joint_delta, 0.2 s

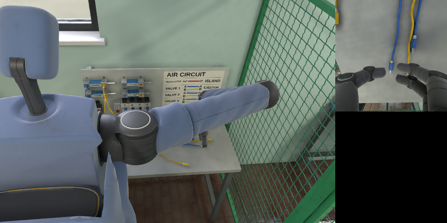R joints 84 68 -123 93 -56 -11 122, 605 -659 53, -2 -13 -99, 99 -12 -1, 23, tips 0 -23 158, 15 22 160, -15 22 160. Torso joints 922. Base. Camera -428 -253 1289, 73 -11 -68, -11 -99 5

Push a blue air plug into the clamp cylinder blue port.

R485493502488511502502501t500500500i500500500m500500500
